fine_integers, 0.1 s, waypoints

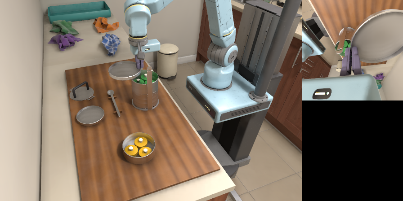R 515 103 1114, 0 0 -100, 100 0 0, 3. Base. Camera 730 831 1544, -27 -74 -62, -94 34 0
51463,10312,111433,22171,22253,9,309,0,0,0

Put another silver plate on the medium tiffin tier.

43086,4851,113433,22186,22254,-54,1,-2,-57,0
